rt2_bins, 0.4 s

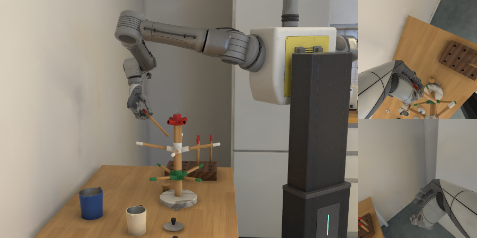R 465 -400 488, 5 64 -77, 100 -9 0, 30, tips 15 28 134, 25 73 136, 7 74 135, -11 43 72. L 481 403 320, -77 -28 -58, -43 -44 79, 1, tips 17 -41 134, 26 -58 135, 6 -60 135, -11 -46 60. Base. Camera -1131 1135 647, 86 -47 -19, -48 -88 -2

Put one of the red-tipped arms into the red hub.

0 128 128 128 128 128 128 181 128 128 128 128 128 128 128 128 128 128 128 128 107 155 147 95 190 119 255 128 127 128 128 128 128 128 128 128 128 128 128 128 128 128
